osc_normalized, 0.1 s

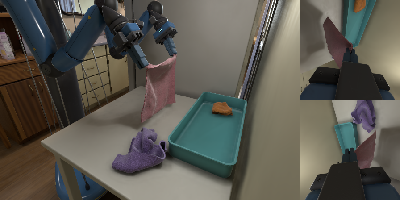R 516 -77 1076, 62 0 -79, -79 0 -62, 4. L 518 156 1076, 59 -30 -75, 79 0 62, 4. Base. Camera 824 -530 1218, -47 76 -45, 85 53 0

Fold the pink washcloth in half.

[0.000, 0.000, 0.000, 0.000, 0.000, 0.000, 0.86, 0.000, 0.000, 0.000, 0.000, 0.000, 0.000, 0.93, 0.000, 0.000, 0.000]
